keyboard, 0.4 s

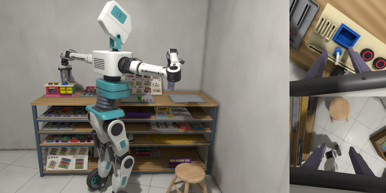R 203 325 1489, 0 100 0, 17 0 -99, 70. L -827 411 2125, 0 100 0, -69 0 -73, 62. Base. Camera 565, 1 26 97, 100 -2 0

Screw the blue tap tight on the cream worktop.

L> r4 q14 z4
